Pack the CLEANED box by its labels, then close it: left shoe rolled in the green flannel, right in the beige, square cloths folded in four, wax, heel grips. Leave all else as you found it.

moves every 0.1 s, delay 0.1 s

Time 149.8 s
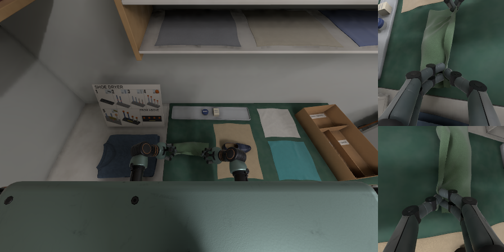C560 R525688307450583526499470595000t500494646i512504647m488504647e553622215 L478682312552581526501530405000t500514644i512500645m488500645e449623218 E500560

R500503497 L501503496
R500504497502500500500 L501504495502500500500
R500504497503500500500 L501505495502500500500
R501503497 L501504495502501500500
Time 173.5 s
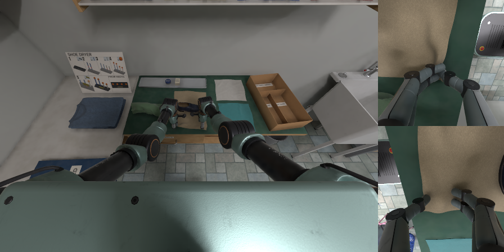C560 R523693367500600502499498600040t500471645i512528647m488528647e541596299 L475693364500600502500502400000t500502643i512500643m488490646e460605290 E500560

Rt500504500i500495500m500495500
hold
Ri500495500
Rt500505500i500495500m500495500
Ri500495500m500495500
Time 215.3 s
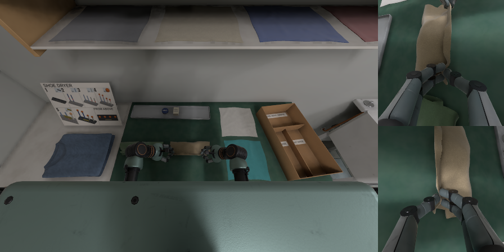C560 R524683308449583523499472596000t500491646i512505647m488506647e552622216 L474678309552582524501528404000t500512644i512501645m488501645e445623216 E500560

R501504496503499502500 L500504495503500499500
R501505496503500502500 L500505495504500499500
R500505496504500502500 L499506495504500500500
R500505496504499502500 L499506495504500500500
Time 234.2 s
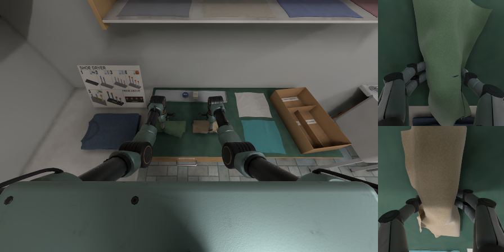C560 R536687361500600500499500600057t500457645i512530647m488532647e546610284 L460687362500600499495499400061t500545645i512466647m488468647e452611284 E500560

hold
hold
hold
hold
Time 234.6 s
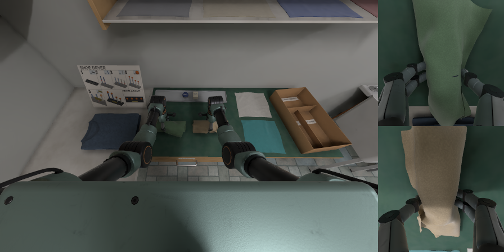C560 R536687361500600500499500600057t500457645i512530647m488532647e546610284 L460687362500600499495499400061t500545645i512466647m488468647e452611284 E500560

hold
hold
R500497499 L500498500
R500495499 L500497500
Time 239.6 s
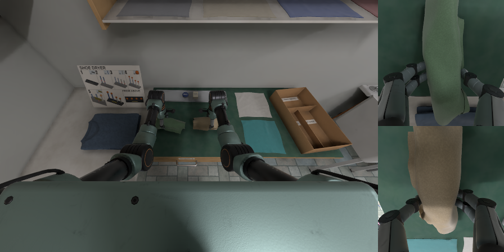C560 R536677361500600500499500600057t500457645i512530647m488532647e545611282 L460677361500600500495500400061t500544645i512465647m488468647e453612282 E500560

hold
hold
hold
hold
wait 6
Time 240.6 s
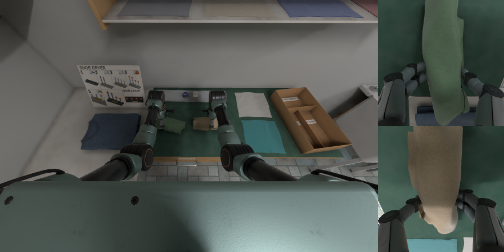C560 R536677361500600500499500600057t500457645i512530647m488532647e545611282 L460677361500600500495500400061t500544645i512465647m488469647e453612282 E500560

hold
hold
hold
hold
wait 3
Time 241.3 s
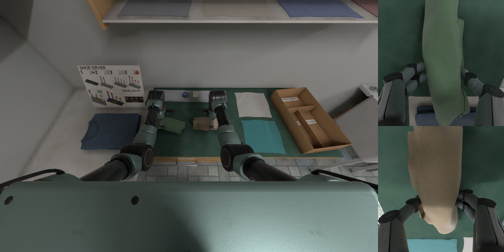C560 R536677361500600500499500600057t500457645i512530647m488532647e545611282 L460677361500600500495500400061t500545645i512465647m488468647e453612282 E500560

hold
hold
hold
hold
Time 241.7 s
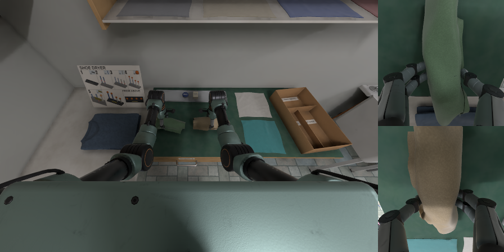C560 R536677361500600500499500600057t500457645i512530647m488532647e545611282 L460677361500600500495500400061t500544645i512465647m488469647e453612282 E500560

hold
hold
hold
hold
hold
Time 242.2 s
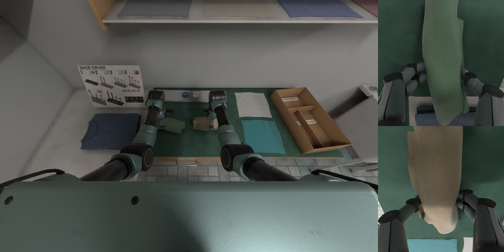C560 R536677361500600500499500600057t500457645i512530647m488532647e545611282 L460677361500600500495500400060t500544645i512465647m488469647e453612282 E500560

hold
hold
hold
hold
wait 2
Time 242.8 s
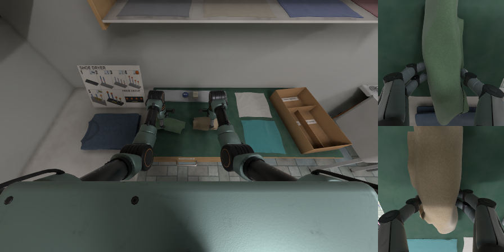C560 R536677361500600500499500600057t500457645i512530647m488532647e545611282 L460677361500600500495500400060t500544645i512465647m488469647e453612282 E500560

hold
hold
hold
hold
hold
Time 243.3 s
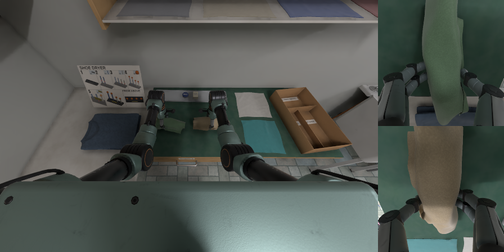C560 R536677361500600500499500600057t500457645i512530647m488532647e545611282 L460677361500600500495500400060t500544645i512465647m488469647e453612282 E500560

R500497498 L500496499
R500491498e500492502 L500491499e499491503
R500482499e500483502 L500482499e499482503
R500475499e500477502 L500475498e499477502
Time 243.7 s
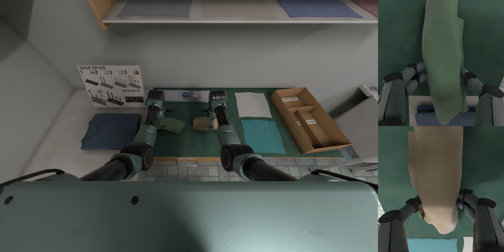C560 R536677361500600500499500600057t500457645i512530647m488532647e545612281 L460677361500600500495500400060t500544645i512465647m488469647e453612282 E500560

R500471498e500476502 L500471498e500476502
R500474498e500477502 L500474498e500477502
R500477499e501477502 L500477499e499477503
R500483499e501477503 L500483499e499477503
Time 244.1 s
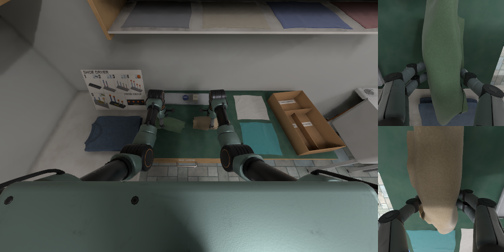C560 R536676361500600500499500600057t500457645i512530647m488532647e544612282 L460676361500600500495500400060t500544645i512465647m488469647e454612282 E500560

hold
hold
hold
hold
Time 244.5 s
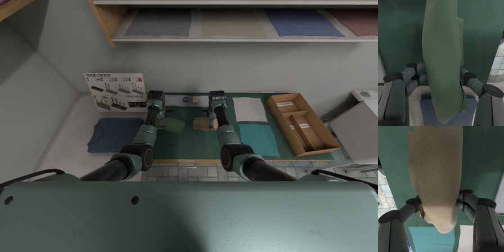C560 R536677361500600500499500600057t500457645i512530647m488532647e545611282 L460678361500600500495500400060t500544645i512465647m488469647e453612282 E500560

hold
hold
hold
hold
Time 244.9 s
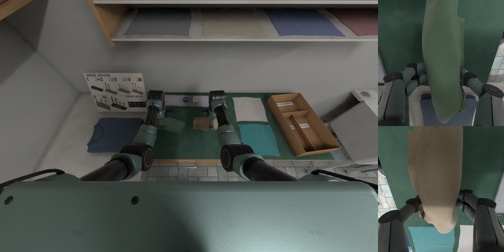C560 R536677361500600500499500600057t500457645i512530647m488532647e545611281 L460677361500600500495500400059t500544645i512465647m488469647e453612282 E500560

hold
hold
hold
hold
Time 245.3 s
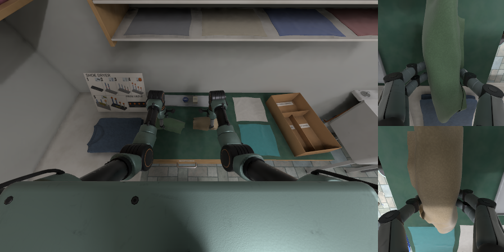C560 R536677361500600500499500600057t500457645i512530647m488532647e545611281 L460677361500600500495500400059t500543645i512465647m488469647e453612282 E500560

hold
hold
hold
hold
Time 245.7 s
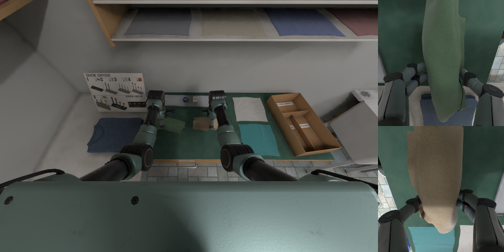C560 R536677361500600500499500600057t500457645i512530647m488532647e545612282 L460677361500600500495500400059t500543645i512466647m488469647e453612282 E500560

hold
R502497497500499500500 L499497497500502500500
R505496494500496500500 L498496494500504500500
R508495491500493500500 L497495491500507500500
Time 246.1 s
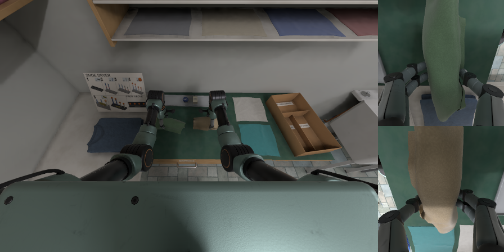C560 R536677360500600500498500600057t500457645i512530647m488532647e545612281 L459677361500600500494500400059t500543645i512466647m488469647e453612281 E500560

R509493488501490500500 L496493489500509500500
R511492486501488500500 L495492487500511500500
R512492484500487500500 L495491486500512500500
R514491484500486500500 L495491485500513500500
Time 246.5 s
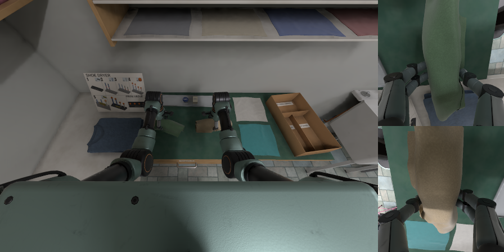C560 R540675356500600501484499599057t500457645i512530647m488532647e546615276 L458675357500600500480500402058t500543645i512466647m488469647e453615278 E500560

R515491483500485500500 L494491485500513500500
R515491483500485500500 L494491485500513500500
R514491483500485500500 L494491485500514500500
R512491484500486499500 L495491485500514500500
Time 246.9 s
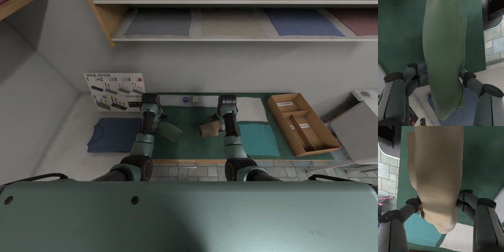C560 R546672350499600501463499593057t500457645i512530647m488532647e549619270 L455672351500600500462500407058t500543645i512467647m488469647e453618272 E500560

R511492485499486499500 L495492485500513500500
R509493486500485500500 L496493486500512500500
R507494487500485500500 L496494487500512500500
R506496487500485500500 L497495487499512500500
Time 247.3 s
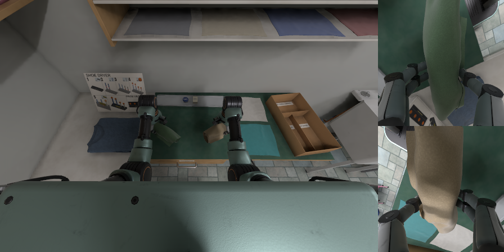C560 R550669344500600501445499583057t500457645i512530647m488532647e551621265 L454669346500600500446501416057t500543645i512467647m488469647e452620267 E500560

R504496488500486500500 L497495487499512500500
R503496488500486500500 L498496487500512500500t500477496i500519496
R502496489500485500500 L498497488500511500500
R502496489500485500500 L498496488500511500500
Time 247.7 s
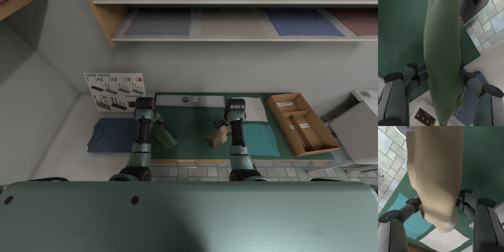C560 R552668340499600500429499570057t500457645i512530647m488532647e553623261 L452668341500600500432500427058t500543645i512466647m488469647e452622263 E500560

R502497489499485499500 L498496488500511500500
R502496489500486499500 L498496488500512500500
R502496489500486500500 L498497488500512500500
R502496489500486500500 L498496488500511500500
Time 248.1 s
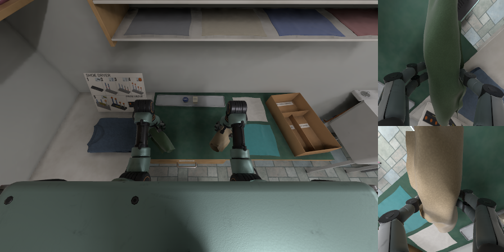C560 R553667336500600500415500553056t500457645i512530647m488532647e553623258 L451667337500600499421500439059t500543645i512465647m488469647e452623259 E500560

R502496489500485500500 L498497487500511500500
R502497488500485500500 L498496487500511500500
R502497489500486500500 L497496487500511500500
R502496489500486500500 L497496488500512500500
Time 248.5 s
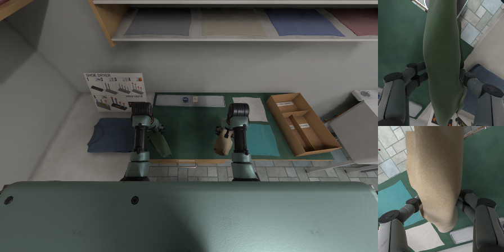C560 R554666332500600500406500535056t500457645i512530647m488532647e553624254 L451666332500600499412500452059t500543645i512465647m488469647e452624255 E500560

R503496489500485500500 L497496488500512500500
R503496489500485500500 L498497488500512500500
R502496489500485500500 L498497488500511501500
R502497488500485500500 L498496488500511501500
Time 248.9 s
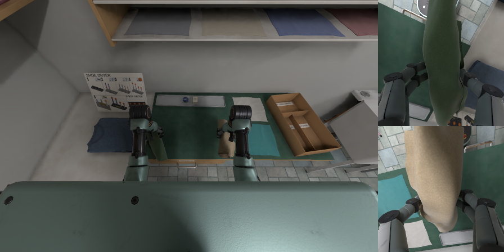C560 R555665328499600500401499514056t500457645i512530647m488532647e554625251 L450665328500600499405500468059t500543645i512465647m488469647e451625251 E500560

R502496489500486500500 L498496488500511500500
R502497490500488500500 L498497489500510500500
R502497492500489500500 L498497490500509500500
R501498493500492500500 L499497493500506500500
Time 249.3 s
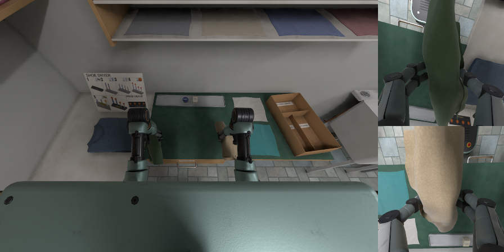C560 R556664324499600500400499495056t500457645i512530647m488532647e555626247 L449664324500600499402500482059t500543645i512465648m488469647e451625247 E500560

R501497495500494500500 L499498494500504500500
R500498497
hold
hold
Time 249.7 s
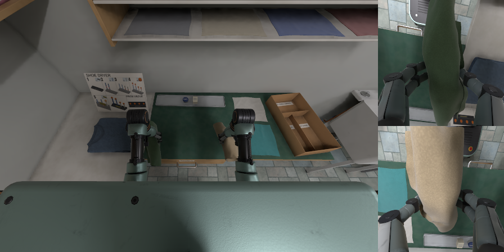C560 R556664323499600499401499488056t500457645i512530647m488532647e555626246 L448664322500600499401500487059t500543645i512464648m488469647e451625245 E500560

hold
hold
R500499499
hold
hold
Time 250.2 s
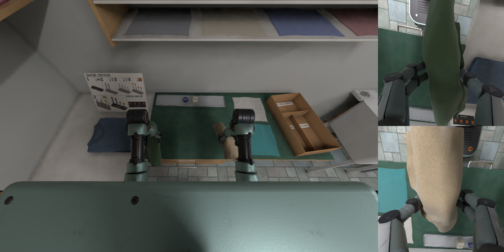C560 R556664323499600499401499488056t500457645i512530647m488532647e555626246 L448664322500600499401500487060t500543645i512464648m488469647e451625245 E500560

hold
hold
hold
hold
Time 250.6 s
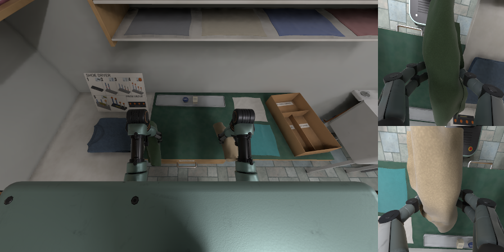C560 R556664323499600499401499488056t500457645i512530647m488531647e555626246 L448664322500600499401500487059t500543645i512465648m488469647e451625245 E500560

hold
hold
B501499500
B502497500
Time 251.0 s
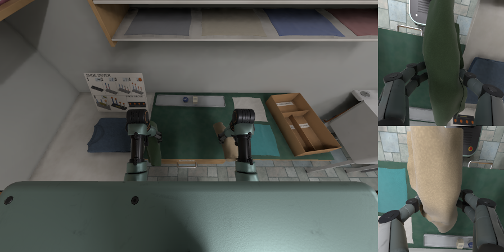C560 R556664323499600499401499488056t500457645i512530647m488531647e555626246 L448664322500600499401500487059t500543645i512465648m488469647e451625245 E500560

B503495500
B503494500
B504493500
B504492500
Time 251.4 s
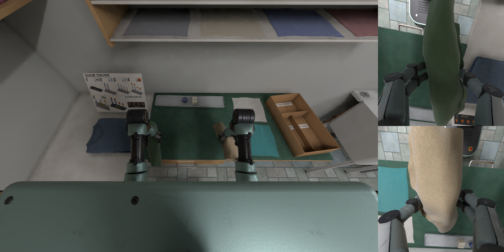C560 R556664323499600499401499488056t500457645i512530647m488531647e555626246 L449664322500600499401500487059t500543645i512465647m488469647e451625245 E500560

B505492500
B505491500
B506491500
B506491500
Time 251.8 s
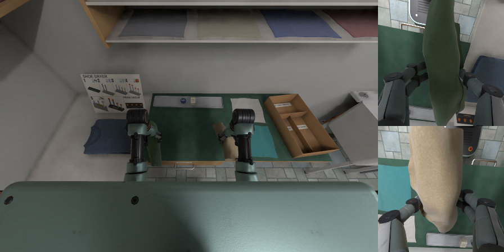C560 R556664323499600499401499488056t500457645i512530647m488531647e555626246 L449664322500600499401500487059t500543645i512465647m488469647e451625245 E500560

B506491500
B505491500
B504492500
B504493500
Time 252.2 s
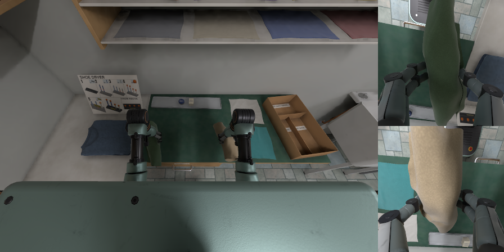C560 R556664322499600499401499488056t500457645i512530647m488531647e555626245 L448664322500600499401500487058t500543645i512465647m488469647e451625245 E500560

B504494500
B503495500
B502496500
hold
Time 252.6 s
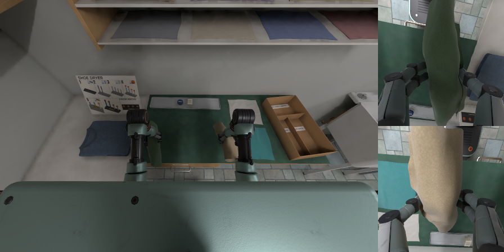C560 R556664322499600499401499488056t500457645i512530647m488531647e555626246 L448664322500600499401500487058t500543645i512465647m488469647e451625245 E500560

hold
B501499500
B502498500
B502496500
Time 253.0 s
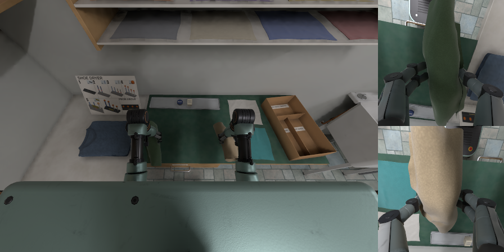C560 R556664323499600499401499488056t500457645i512530647m488531647e555626246 L449664322500600499401500487058t500542645i512466647m488469647e451625245 E500560

B503495500
B504493500
B505493500
B505492500
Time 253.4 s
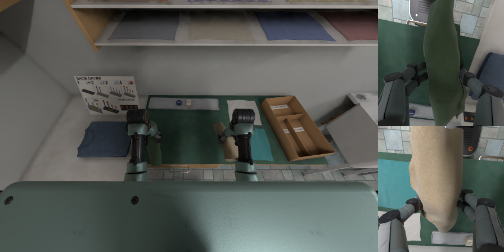C560 R556664323499600499401499488056t500457645i512530647m488531647e555626246 L449664322500600499401500487059t500543645i512465647m488469647e451625245 E500560

B505491500
B505490500
B505491500
B506491500
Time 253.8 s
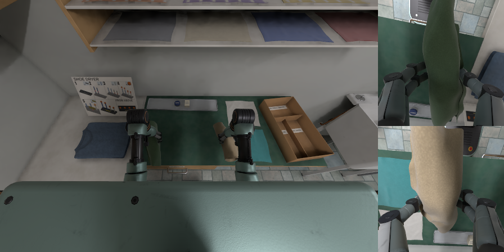C560 R556664323499600499401499488056t500457645i512530647m488531647e555626246 L449664322500600499401500487059t500543645i512465648m488468647e451625245 E500560

B505491500
B505492500
B504493500
B504494500
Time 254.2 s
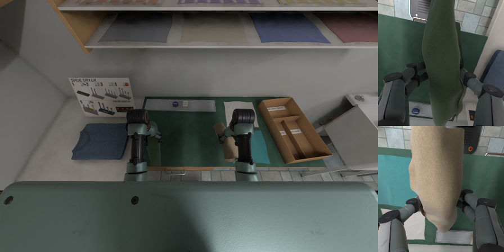C560 R556664322499600499401499488056t500458645i512530647m488531647e555626245 L448664322500600499401500487060t500543645i512464648m488468647e451625245 E500560

B503495500
B502497500
hold
B502497500
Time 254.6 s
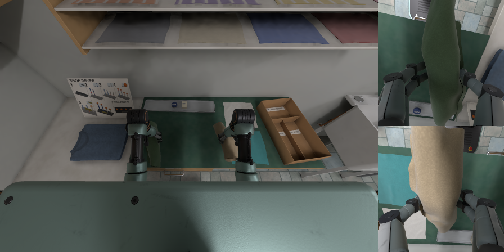C560 R556664322499600499401499488056t500458645i512530647m488531647e555626246 L448664322500600499401500487060t500543645i512464648m488469647e451625245 E500560

B508487500
B516473500
B523460500
L508498503500501501500 B527454500
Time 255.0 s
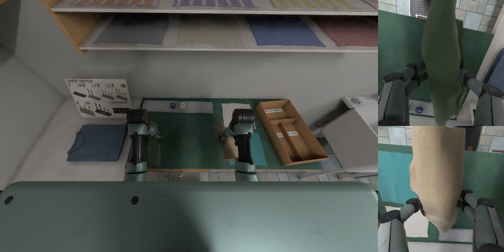C560 R558663324500600500401500488056t500458645i512530647m488531647e557626247 L450664323501600500401501487059t500543645i512464648m488469647e453626246 E500560

L508498503 B528454500
B525459500
B518469500
R493496495501500499500 B508485500
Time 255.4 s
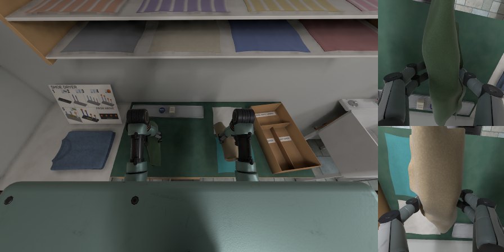C560 R555665322499600499401499488056t500458645i512530647m488531647e551626243 L447664321499600499401499488059t500543645i512465648m488469647e447625243 E500560

R492495494 B502492500
B500486500
B501471500
B502457500
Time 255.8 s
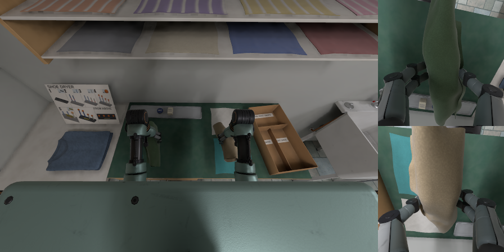C560 R557663322500600500401500488056t500458645i512530647m488531647e557626246 L450664322501600500401501488058t500542645i512465647m488469647e453626246 E500560

B503446500
B504437500
B505435500
B504433500
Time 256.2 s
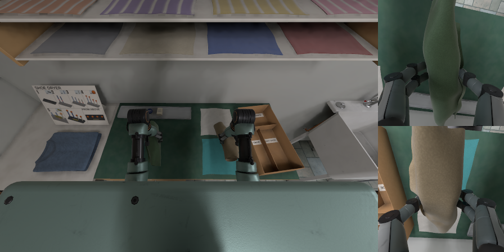C560 R556665323499600500401499488056t500458645i512530647m488531647e551626245 L449664322500600499401500488058t500542645i512465647m488469647e447625245 E500560

B503437500
B503444500
B503453500
B502463500
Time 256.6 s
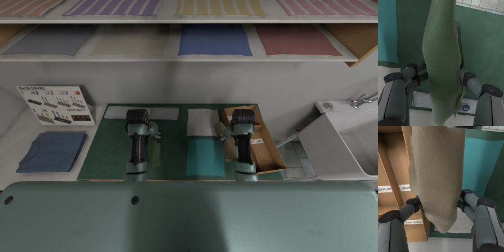C560 R556664323499600500401499488056t500458645i512530647m488531647e551626246 L448664322500600500401499488058t500542645i512465647m488469647e448625245 E500560

B501477500
B501491500
hold
B500500500
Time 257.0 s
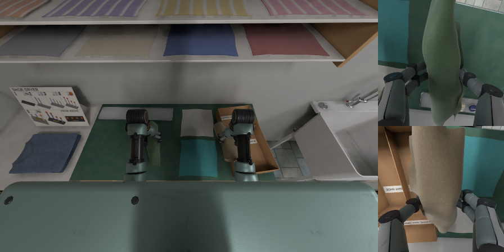C560 R555664323499600500401499488056t500458645i512530647m488531647e552626246 L447664322499600500401499488058t500542645i512465647m488469647e448625245 E500560

hold
B500497500
B500496500
B500495500
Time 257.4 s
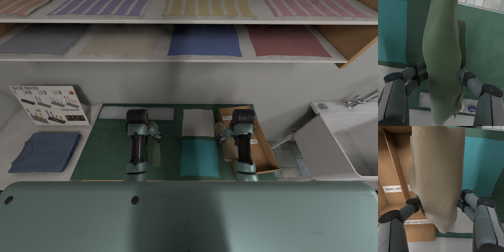C560 R556664323500600500401500488056t500458645i512530647m488531647e556626246 L449664322500600500401500488058t500542645i512465647m488469647e452625245 E500560

B500496500
B501495500
B501495500
B500494500
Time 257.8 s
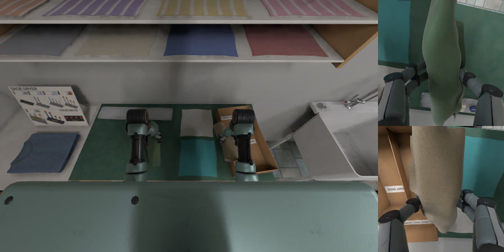C560 R556664323500600500401500488056t500458645i512530647m488531647e555626246 L449664322500600500401500488058t500543645i512465647m488469647e451625245 E500560

B500493500
B500492500
B501492500
B500492500
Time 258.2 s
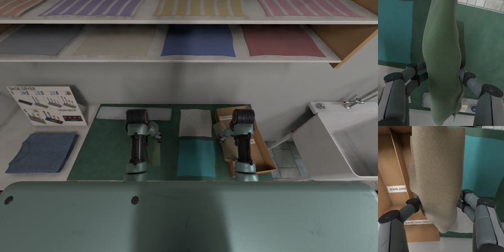C560 R556664323500600500401500488056t500458645i512530647m488531647e555626246 L448664322500600500401500488058t500542645i512465647m488469647e451625245 E500560

B501492500
B500491500
B501490500
B500490500
